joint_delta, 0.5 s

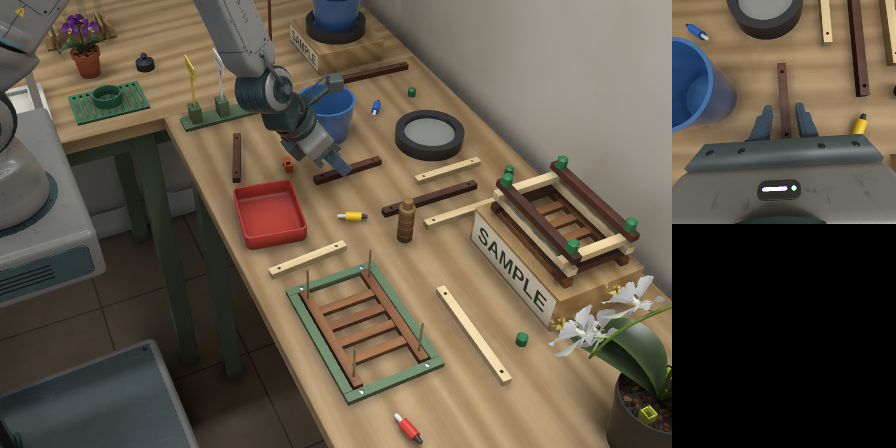R joints -8 41 -18 124 -36 -23 -145, 591 -57 32, 57 -1 -82, 0 -100 1, 33. Torso joints 539. Base. Camera 129 -933 828, 34 64 -69, 89 -46 1

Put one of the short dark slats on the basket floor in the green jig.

R497516495496508488497500 B500500500
